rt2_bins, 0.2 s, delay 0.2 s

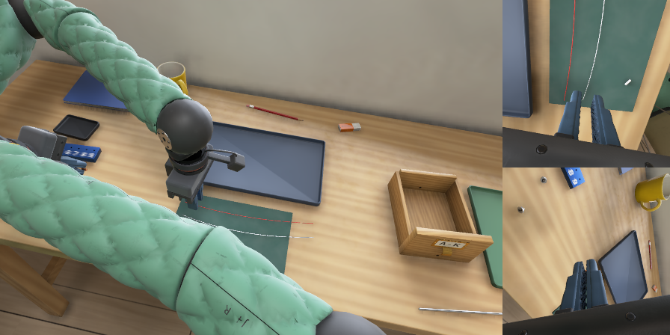R 418 286 171, 47 42 -78, 58 51 63, 4. L 605 186 81, 0 1 -100, -70 -71 0, 14. Camera 498 -210 678, 33 55 -77, 89 -46 5

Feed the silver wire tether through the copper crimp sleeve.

0 128 128 128 128 128 128 242 128 127 119 128 128 128 222
